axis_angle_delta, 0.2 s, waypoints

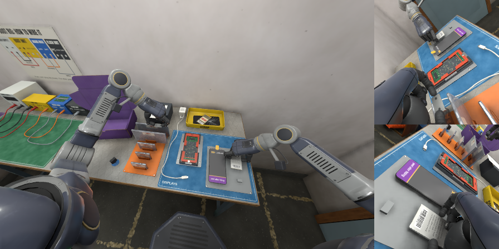R 412 -173 9, 0 0 -100, 6 100 0, 26, tips 16 19 107, 16 76 108, 6 44 71, -9 40 63, -21 39 57. L 470 197 126, 0 0 -100, 0 100 0, 17, tips 18 -24 107, 18 -67 109, 6 -45 62, -10 -43 56, -22 -42 51. Base. Camera 112 12 554, 66 10 -74, 15 -99 0

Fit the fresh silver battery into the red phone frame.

right position: -0.1 0.5 1.5; rotation: -0.54 0.81 -0.23 0.2; gripper: 1.1; thumb: 0.0 0.8 -0.2; index: 0.1 -0.8 -0.2; middle: 0.0 0.0 -0.4; ring: 0.0 0.0 -0.4; little: 0.0 0.1 -0.3
left position: 0.0 0.0 0.0; gripper: 0.2; thumb: -0.1 -0.6 -0.3; index: 0.1 0.8 -0.3; middle: 0.0 0.0 0.0; ring: 0.0 0.0 0.0; little: 0.0 0.0 0.0
base: 0.1 0.0 0.0
